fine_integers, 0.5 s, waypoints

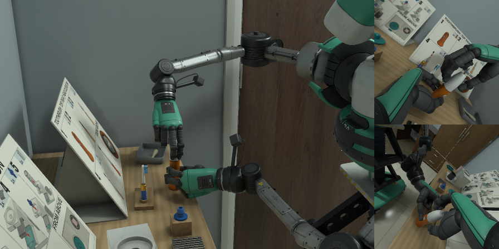R 508 -199 111, 0 -2 -100, -13 99 -2, 40, tips 15 19 124, 24 74 125, 6 74 125, -10 40 62, -22 39 56. L 506 -190 55, 50 -84 -21, -86 -52 1, 20, tips 14 -27 124, 23 -61 126, 5 -62 125, -10 -43 56, -22 -42 51. Base. Camera 536 848 562, -6 -94 -34, -100 6 -1
50830,-19872,11130,-2003,31332,-256,4042,1500,1881,12437,2383,7419,12506,582,7426,12537,-987,3993,6176,-2178,3931,5595,50623,-19018,5514,17850,-10048,14448,2010,1408,-2665,12413,2314,-6150,12606,544,-6199,12490,-1050,-4303,5571,-2223,-4212,5066,0,0,0

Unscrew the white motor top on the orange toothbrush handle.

50700,-19814,11137,12946,28620,-66,4019,1511,1881,12440,2378,7497,12501,581,7507,12531,-984,3996,6575,-2123,3910,5965,50692,-18992,5264,17948,-10099,14379,539,1572,-6693,10520,1977,-3757,11587,555,-4476,11675,-1071,-4332,5563,-2183,-4211,5056,-11,29,-4
